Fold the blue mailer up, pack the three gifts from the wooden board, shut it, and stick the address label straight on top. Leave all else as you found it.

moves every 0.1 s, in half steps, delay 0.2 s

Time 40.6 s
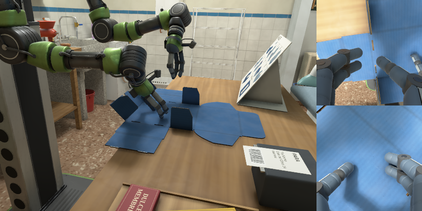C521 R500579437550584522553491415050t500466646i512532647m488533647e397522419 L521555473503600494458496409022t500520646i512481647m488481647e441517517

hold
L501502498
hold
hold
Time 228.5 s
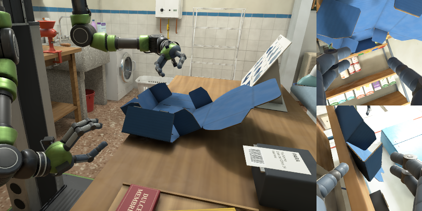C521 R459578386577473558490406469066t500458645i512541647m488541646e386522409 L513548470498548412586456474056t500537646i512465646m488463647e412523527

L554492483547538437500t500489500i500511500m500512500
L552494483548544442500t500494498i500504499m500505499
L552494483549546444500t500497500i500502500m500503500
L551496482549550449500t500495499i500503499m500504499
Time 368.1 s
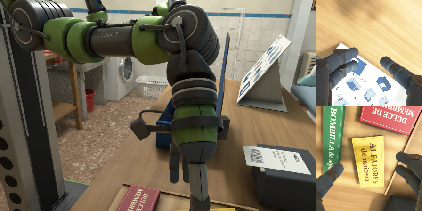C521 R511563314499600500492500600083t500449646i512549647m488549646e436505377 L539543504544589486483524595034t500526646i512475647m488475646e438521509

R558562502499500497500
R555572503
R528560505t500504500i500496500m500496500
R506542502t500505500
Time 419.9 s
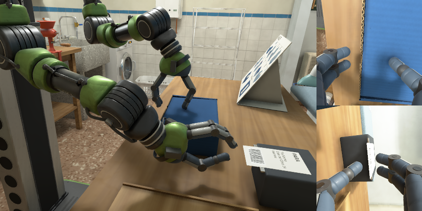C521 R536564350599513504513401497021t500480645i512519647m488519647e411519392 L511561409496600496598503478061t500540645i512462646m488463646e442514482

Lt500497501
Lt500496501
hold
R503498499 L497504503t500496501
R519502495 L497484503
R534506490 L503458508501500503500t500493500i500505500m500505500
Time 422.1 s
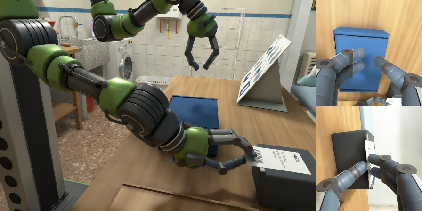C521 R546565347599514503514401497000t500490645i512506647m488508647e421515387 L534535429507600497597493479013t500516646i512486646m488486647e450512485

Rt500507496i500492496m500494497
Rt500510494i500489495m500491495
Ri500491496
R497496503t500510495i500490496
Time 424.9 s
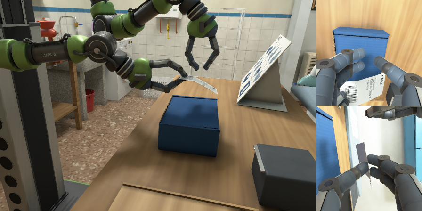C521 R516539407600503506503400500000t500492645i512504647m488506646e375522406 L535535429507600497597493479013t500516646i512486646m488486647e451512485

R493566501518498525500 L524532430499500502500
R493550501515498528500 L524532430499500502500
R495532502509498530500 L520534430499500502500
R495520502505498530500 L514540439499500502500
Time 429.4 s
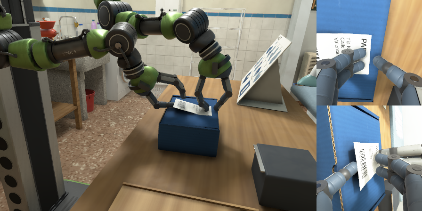C521 R515556407585551516553416489026t500474645i512518646m488518646e391523406 L540560404503600497598496479012t500515646i512486647m488486647e460501470

R504492502502486522500t500492499i500507500m500507500
R501490503500490515500t500497500i500507500m500507500
R497488503501496509500t500497500i500510500m500510500
R494486504500498506500
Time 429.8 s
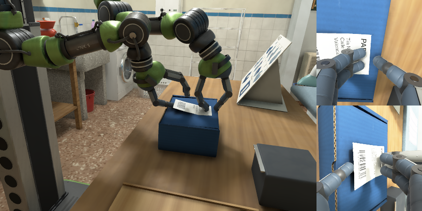C521 R516555407574563523565424495043t500465645i512526646m488526646e401522404 L540560404503600497598496479012t500515646i512486647m488486647e460501470

R491482505500500504500t500491500i500513500m500513500
R487482505500500506500
R475482507i500508500
R466484510500500504500 Li500496502
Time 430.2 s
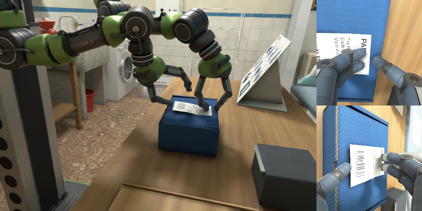C521 R514553408571566524568427496060t500460645i512538647m488538647e403522404 L540560404503600497598496479012t500515646i512486647m488486647e460501470

R471490508500500504500 Lm500500499
R483494504m500501500
hold
Li500495502
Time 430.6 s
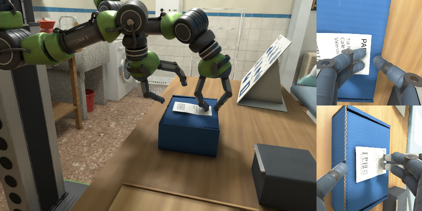C521 R510550409570568524570429496069t500456645i512543647m488542646e400522404 L540560404503600497598496479012t500515646i512487646m488486646e460501470

Lm500500501
Li500495502
Lt500501500
hold
R500500500 Li500495502
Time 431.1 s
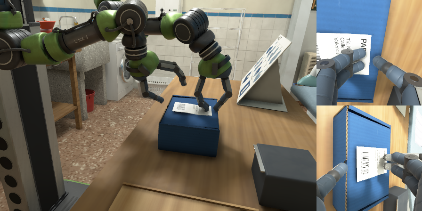C521 R509550409569568524571429496069t500456645i512543646m488542646e400522404 L540560404503600497598496479012t500515645i512486646m488486647e460501470

hold
hold
R480490464497508481500 L494490504499500497500
R459482425494518463500 L490472504500500496500t500505500i500490502m500496500
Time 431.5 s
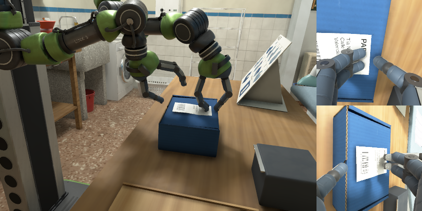C521 R509550409569568524571429496069t500456645i512543646m488542646e400522404 L540560404503600497598496479012t500515645i512486646m488486647e460501470

R445480396493524449500 L460474508501500498500i500488502m500494500
R448478388495524448500 L433488510500500504500i500496500m500495500
R461482383495516464500 L437516511501500507500t500502500i500502499
R479486377497510481500 L467530508
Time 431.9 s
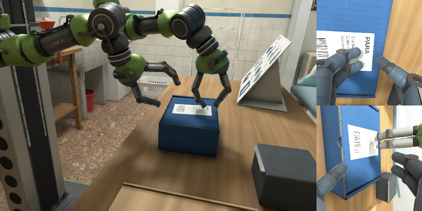C521 R504548396584552515554416492069t500456645i512543646m488543646e387523406 L537557404504600497598495479023t500519645i512477648m488482647e457503471

R493490374 L492528503i500503499
R498492372 L504514502
R496494373 L502490501
R493492380 L496476500t500506501i500497500m500496500
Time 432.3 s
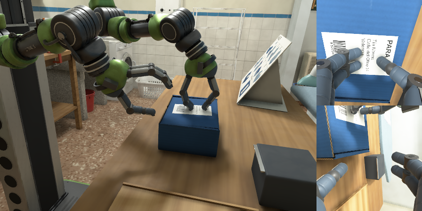C521 R500545374590542510543410491069t500456645i512543646m488543646e382523409 L530560405502600498598498479023t500520645i512479647m488480647e453506473

R492492419 L474476489t500515500i500488500m500487500
R494494461 L454488481t500518500i500483500m500482500
L457514484i500486500
L474528494
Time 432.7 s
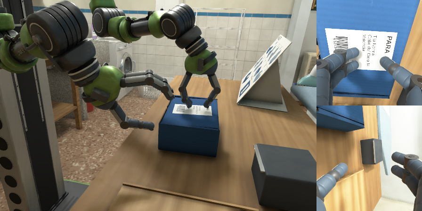C521 R499544355590542509543410490069t500456645i512543646m488543646e392523404 L529558404501600498598498479039t500529646i512473647m488473647e453507473

L493526501
L499510502
L499490502
L501476507
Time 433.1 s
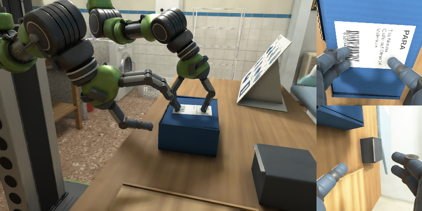C521 R499544354590542509543410491069t500456645i512543646m488543646e392523403 L524561402502600498598498479059t500538645i512462646m488462647e450508473

L506476533
L509488558
R496496505 L508512555
L505526530
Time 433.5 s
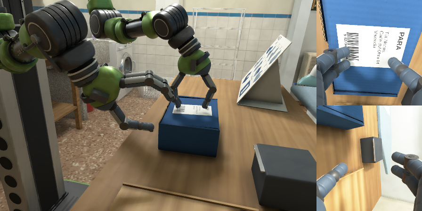C521 R499544354590542509543410490069t500456645i512543646m488543646e392523403 L525558405502600498598498479060t500539645i512462647m488462647e450508474

L501524509
L499510502
L497490501
L497476501
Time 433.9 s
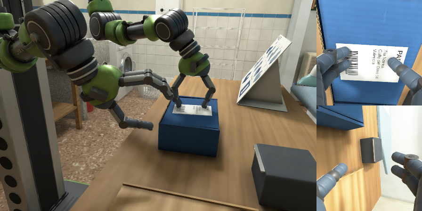C521 R499544355590542509543410491069t500456645i512543646m488543646e392523403 L526561410502600497598498479060t500538645i512461647m488462647e449510478

L499474502
L499480502
hold
hold
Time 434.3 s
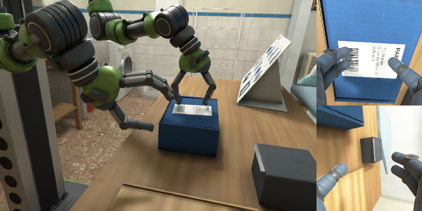C521 R499544354590542509543410490069t500456645i512543646m488543646e392523403 L526558410502600498598498479060t500539645i512462647m488462647e449510478

hold
L495454511500490494500
L493414527502482486500
L484408565502474479500
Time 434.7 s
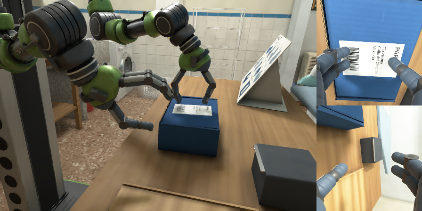C521 R499544354590542509543410490069t500456645i512543646m488543646e392523403 L526557410502600498598498479060t500539645i512462647m488462647e449510478

L477434603502472479500
L471460629500472478500
L471470639500472478500
L472476642498472478500
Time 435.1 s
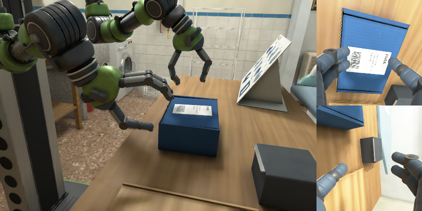C521 R499544354590542509543410490069t500456645i512543646m488543646e392523403 L524543422514599499599486494060t500539645i512462647m488462647e444514483

L472478642498472478500
L472478642498472478500
L472478633498474480500
L479484593500482485500
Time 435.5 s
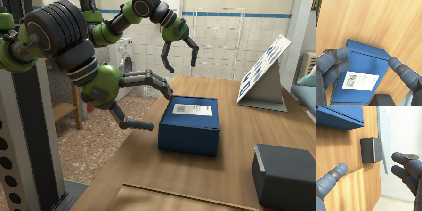C521 R499544355590542509543410490069t500456645i512543646m488543646e392523403 L520538447527596501596473511060t500539645i512462647m488462647e432521498

L489492549
hold
hold
hold
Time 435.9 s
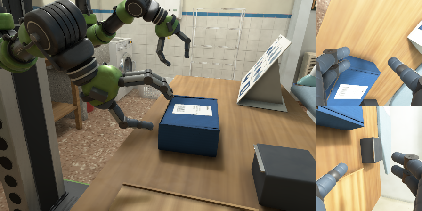C521 R499544355590542509543410491069t500456645i512543646m488543646e392523403 L517536461535594502592466520060t500539645i512462647m488462647e422523508

hold
hold
hold
L496500500
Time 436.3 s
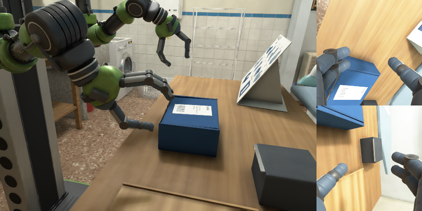C521 R499544354590542509543410490069t500456645i512543646m488543646e392523403 L517536461535594503592465520060t500539645i512462647m488462647e421523508

hold
hold
hold
hold
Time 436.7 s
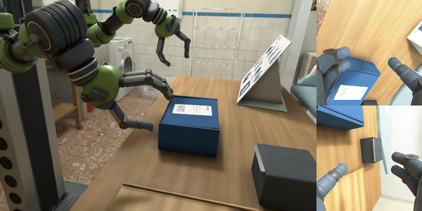C521 R499544355590542509543410491069t500456645i512543646m488543646e392523403 L517536461535594503592465520060t500539645i512462647m488462647e421523508

hold
hold
hold
hold
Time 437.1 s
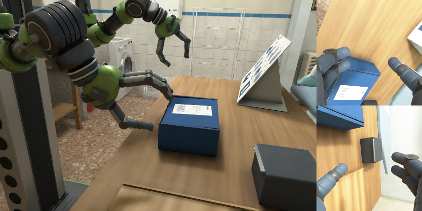C521 R499544355590542509543410491069t500456645i512543646m488543646e392523403 L517536461535594503592465520060t500539645i512462647m488462647e421523508

hold
hold
hold
hold
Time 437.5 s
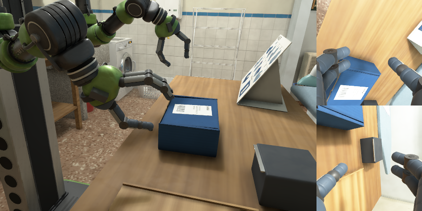C521 R499544355590542509543410491069t500456645i512543646m488543646e392523403 L517536461535594503592465520060t500539645i512462647m488462647e421523508

done
